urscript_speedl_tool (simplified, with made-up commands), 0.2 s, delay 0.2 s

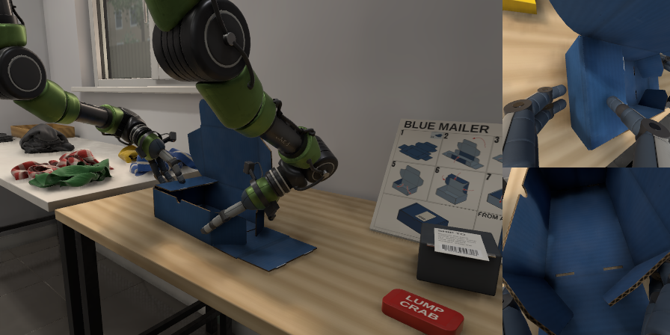R -26 294 774, -45 73 51, 76 2 65, 126, tips 0 -92 134, 12 92 134, -12 94 136. L -206 245 948, 56 82 -11, 49 -43 -76, 59, tips 0 39 145, 12 -37 147, -12 -37 147. Base. Camera 330, 0 21 98, 100 -1 0

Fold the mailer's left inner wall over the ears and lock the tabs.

right: speedl(in_tool([0.000, 0.000, 0.000, 0.00, 0.00, 0.00]), a=5)
right: rq_move(0)
right: set_thumb([0.000, 0.000, 0.000])
right: set_index([0.000, 0.000, 0.000])
right: set_middle([0.000, 0.000, 0.000])
left: speedl(in_tool([0.002, 0.000, -0.001, 0.01, 0.00, 0.01]), a=5)
left: rq_move(138)
left: set_thumb([0.000, 0.000, 0.000])
left: set_index([0.000, 0.000, 0.000])
left: set_middle([0.000, 0.000, 0.000])
set_base([0.000, 0.000, 0.00])
